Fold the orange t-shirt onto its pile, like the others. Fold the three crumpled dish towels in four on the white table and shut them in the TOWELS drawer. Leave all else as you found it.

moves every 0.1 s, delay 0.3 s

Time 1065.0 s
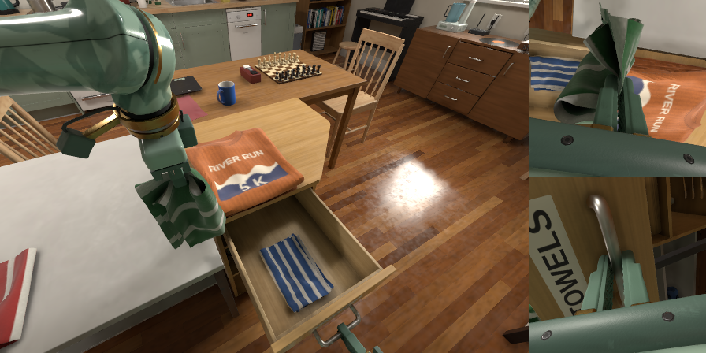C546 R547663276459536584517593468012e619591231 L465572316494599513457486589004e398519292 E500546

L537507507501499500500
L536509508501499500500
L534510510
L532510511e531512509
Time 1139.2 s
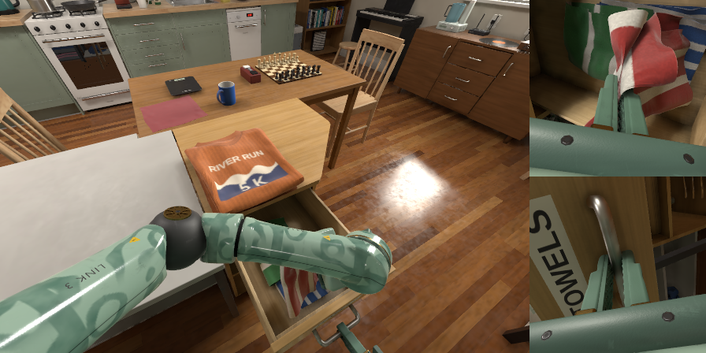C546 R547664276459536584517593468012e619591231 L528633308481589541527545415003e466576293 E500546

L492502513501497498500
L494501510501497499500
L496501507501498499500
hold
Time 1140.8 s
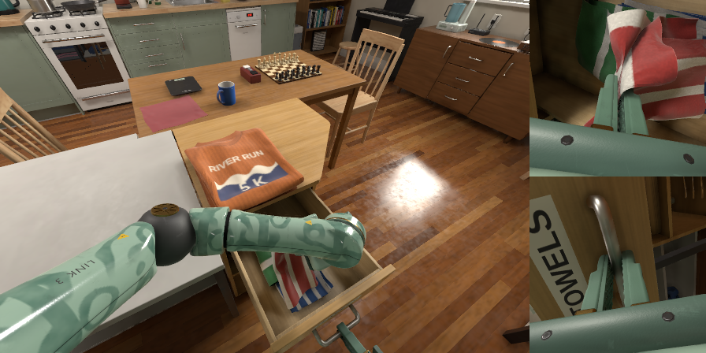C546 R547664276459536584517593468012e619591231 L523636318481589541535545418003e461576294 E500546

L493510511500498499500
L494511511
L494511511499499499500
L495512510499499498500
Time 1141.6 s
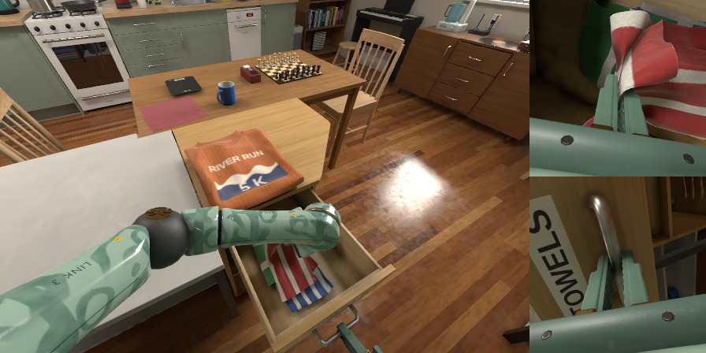C546 R547664276459536584517593468012e619591231 L518645328482591538541542419003e458579294 E500546

L496514507498500499500
L496513507498500498500
L497511505
L498508503499500499500
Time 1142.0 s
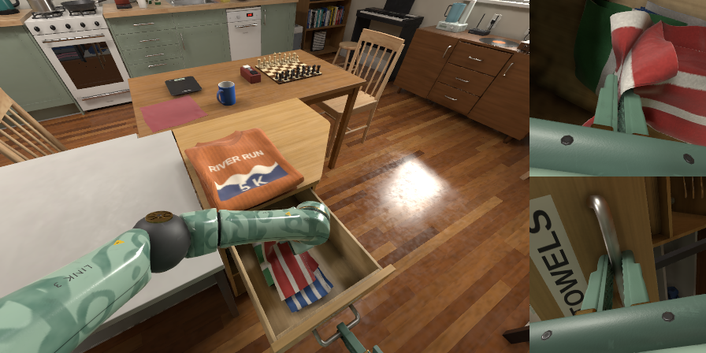C546 R547664276459536584517593468012e619591231 L516651331483592535542539418003e458580293 E500546

hold
L500501500
hold
hold
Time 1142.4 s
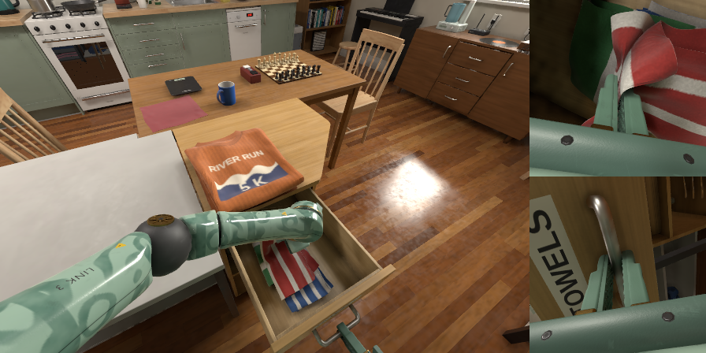C546 R547664276459536584517593468012e619591231 L515656334484593533542536417003e458581292 E500546

hold
L500499500
L500499500500500500517
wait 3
L500500500500500500510
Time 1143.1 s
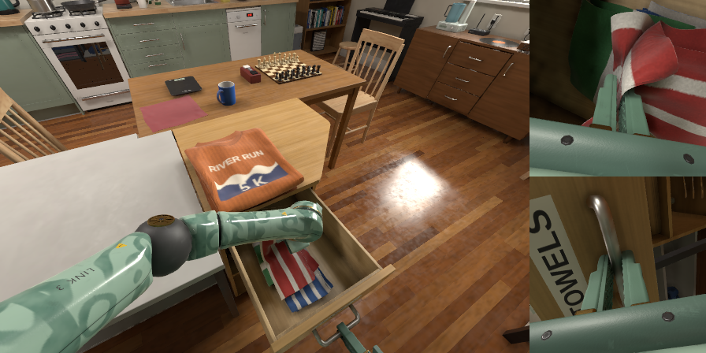C546 R547664276459536584517593468012e619591231 L515656334484593533542536417018e458581292 E500546

hold
hold
L498501503503500501500
L496502507506500503500
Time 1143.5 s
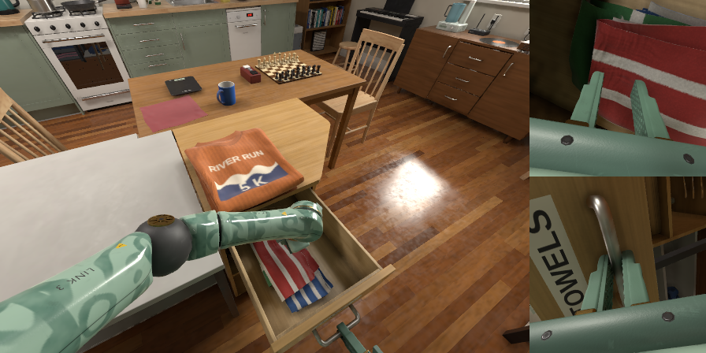C546 R547664276459536584517593468012e619591231 L515656334484593533542536417030e459581292 E500546

L495502510508500504500
L494501513511500505500
L491500516512500505500
L491499516512500505500
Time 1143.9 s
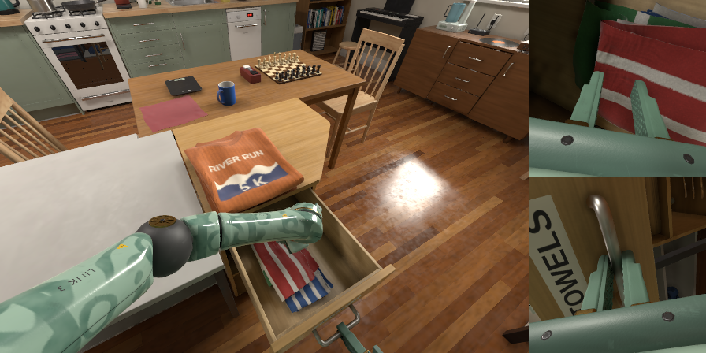C546 R547664276459536584517593468012e619591231 L514656335483592536542540418030e459582292 E500546

L493498513510500505500
L496496507508501504500
L498488502
L500481498500500500500
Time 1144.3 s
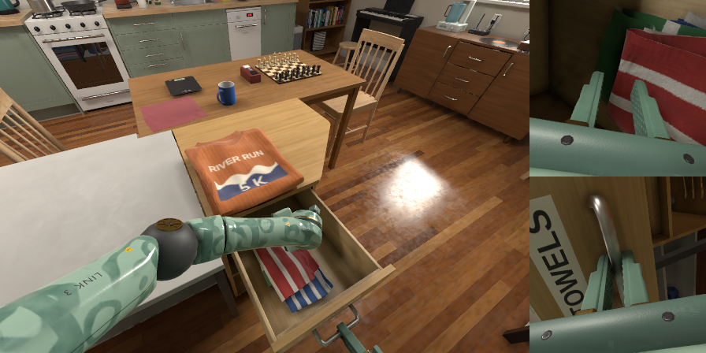C546 R547664276459536584517593468012e619591231 L511657341476583550538556426030e461582291 E500546

L502476495
L503475494498499499500
L503477493496498497500
L504479491495496495503
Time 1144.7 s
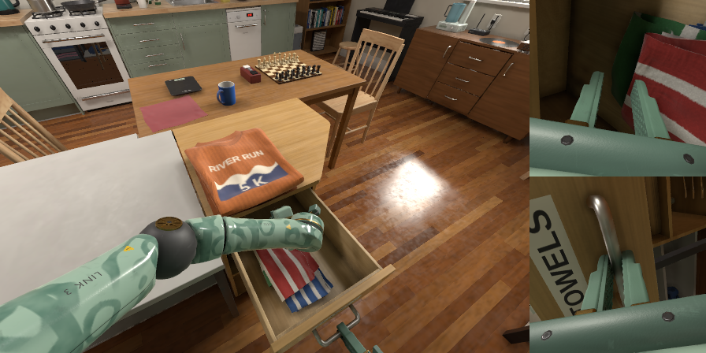C546 R547664276459536584517593468012e619591231 L510653343474579556536561430030e460581292 E500546

L505480488494495495500
L506481486494495495500
L506482486494496495500
L505483485494496494500
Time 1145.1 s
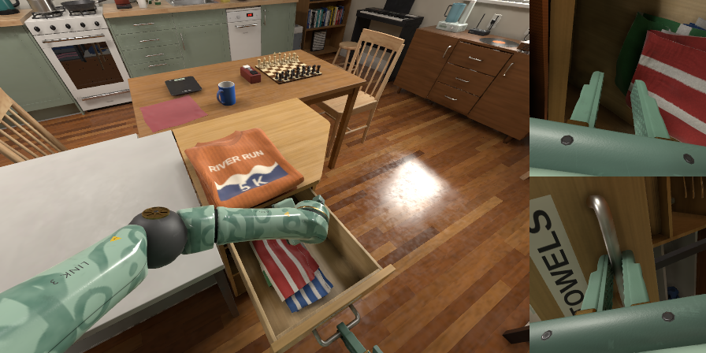C546 R547664276459536584517593468012e619591231 L512643340476583551541556428033e456579295 E500546

L505484485494495494500
L505484485494495494503
L504484487495494495500
L503485488495493495500
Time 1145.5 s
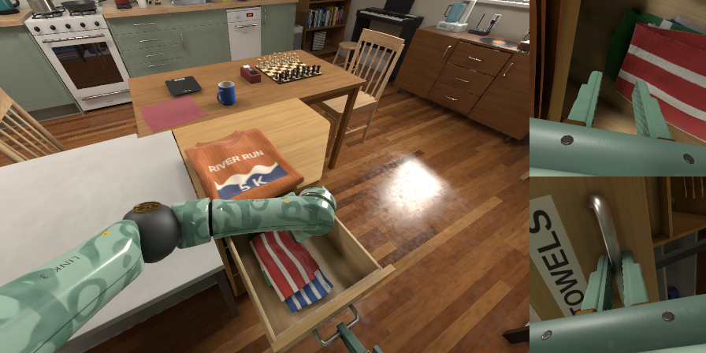C546 R547664276459536584517593468012e619591231 L514635334480588542549546426033e454577296 E500546

L503486489496491495500
L502486490497489495503
L502487490497488495500
L501487490497488495500
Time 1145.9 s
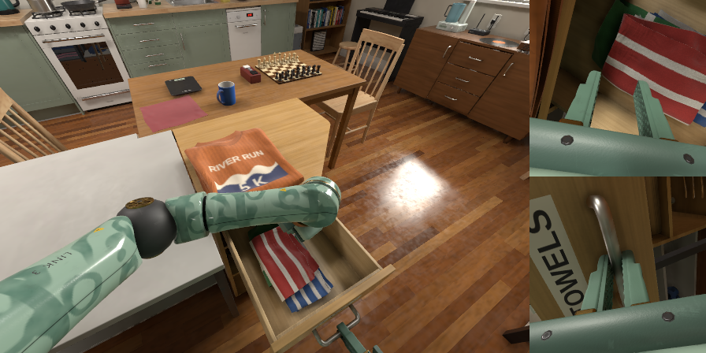C546 R547664276459536584516593468012e619591231 L516628328484593533559536428036e453576297 E500546

L500487490498488495500
L499487491498488495503
L500488491497489494500
L499489491497489495500
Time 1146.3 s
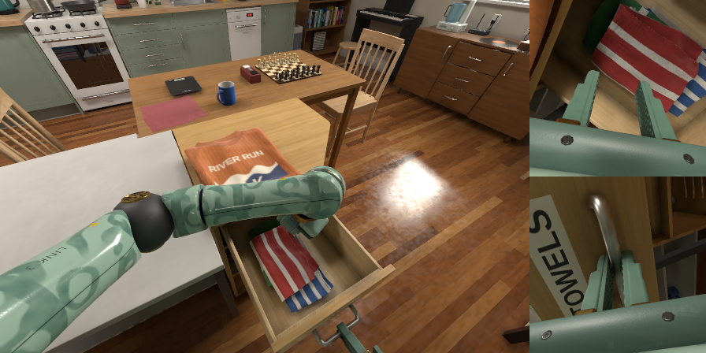C546 R547664276459536584516593468012e619591231 L516622324486595526573528437039e452573298 E500546

L499489492497488495500
L498490492497488495503
L498493494498491496500
L499495496498494497500
